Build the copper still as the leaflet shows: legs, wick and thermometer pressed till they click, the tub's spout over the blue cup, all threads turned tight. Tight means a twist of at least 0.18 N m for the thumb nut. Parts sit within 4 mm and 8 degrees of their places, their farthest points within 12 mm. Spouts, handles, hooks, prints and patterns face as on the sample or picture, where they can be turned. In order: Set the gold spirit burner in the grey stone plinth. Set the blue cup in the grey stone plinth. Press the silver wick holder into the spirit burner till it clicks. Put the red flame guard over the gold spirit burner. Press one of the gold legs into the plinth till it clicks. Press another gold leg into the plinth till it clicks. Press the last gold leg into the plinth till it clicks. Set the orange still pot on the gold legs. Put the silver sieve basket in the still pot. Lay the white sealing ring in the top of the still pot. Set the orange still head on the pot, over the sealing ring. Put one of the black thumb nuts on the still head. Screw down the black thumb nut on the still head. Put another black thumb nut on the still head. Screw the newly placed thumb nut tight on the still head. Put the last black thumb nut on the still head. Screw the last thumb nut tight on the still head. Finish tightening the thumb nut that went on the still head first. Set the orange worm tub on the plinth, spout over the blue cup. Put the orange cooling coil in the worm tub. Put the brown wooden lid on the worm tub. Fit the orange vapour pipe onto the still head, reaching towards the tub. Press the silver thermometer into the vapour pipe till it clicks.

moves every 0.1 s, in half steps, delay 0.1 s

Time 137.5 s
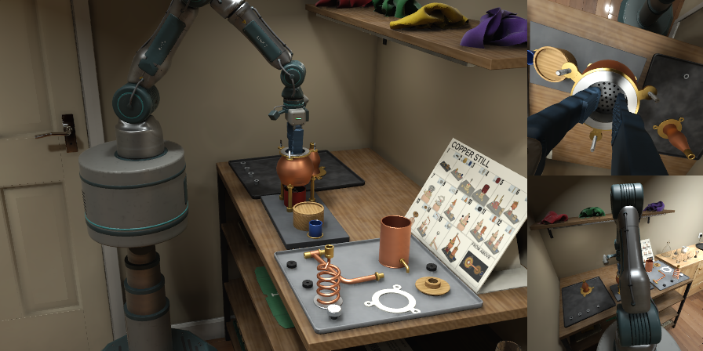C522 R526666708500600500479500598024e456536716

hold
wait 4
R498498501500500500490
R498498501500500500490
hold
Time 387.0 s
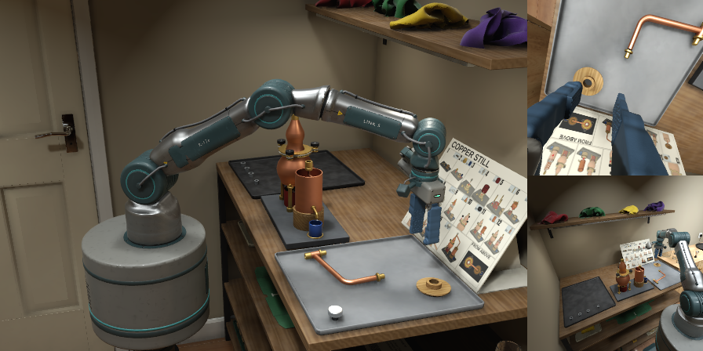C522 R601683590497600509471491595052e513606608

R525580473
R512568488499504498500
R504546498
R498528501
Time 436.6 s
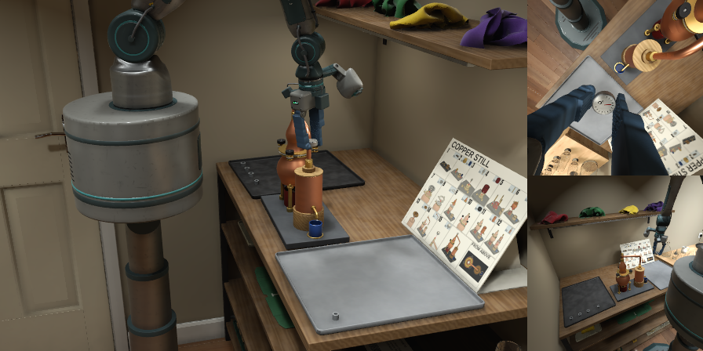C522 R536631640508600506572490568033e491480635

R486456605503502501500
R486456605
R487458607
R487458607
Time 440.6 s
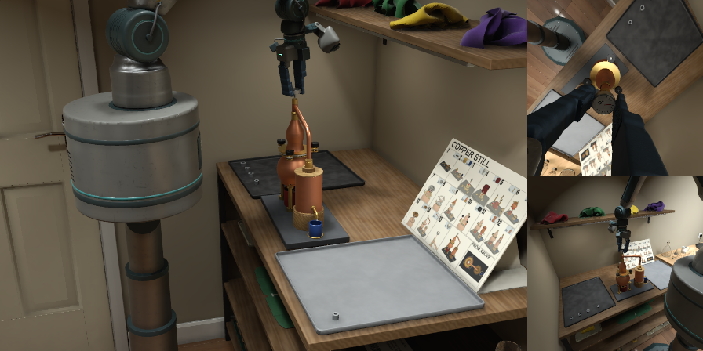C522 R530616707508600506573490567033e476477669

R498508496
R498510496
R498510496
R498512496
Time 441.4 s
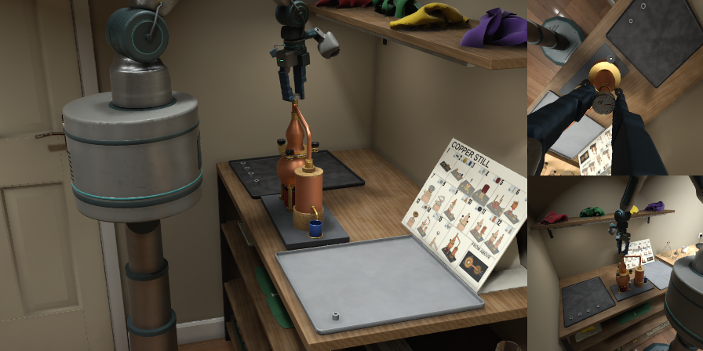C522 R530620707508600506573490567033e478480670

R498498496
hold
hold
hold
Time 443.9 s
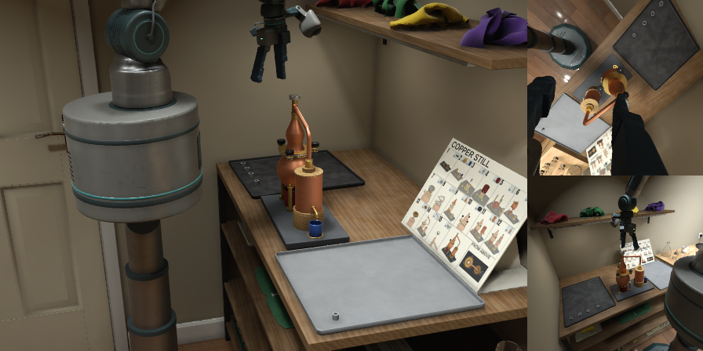C522 R511602703508599507574490567090e458465659

R440480483
R459488488
R474492492
R487496495
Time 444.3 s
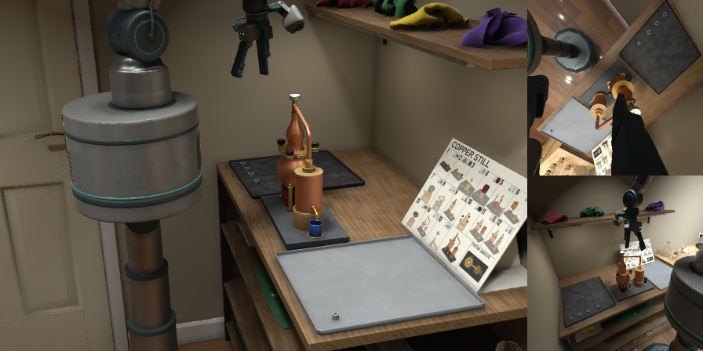C522 R502599700507600506574490567090e451462655

hold
hold
hold
hold
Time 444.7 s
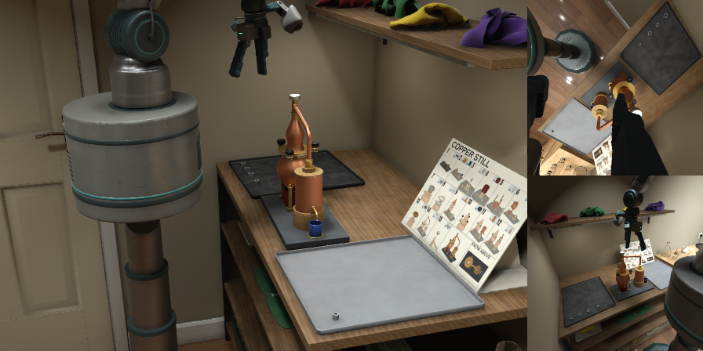C522 R501599700507600506574491567090e451462655

hold
hold
hold
hold
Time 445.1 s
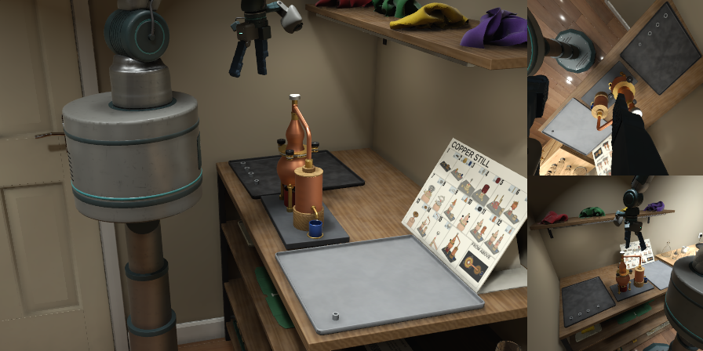C522 R501599700507600506574491567090e451462655

done
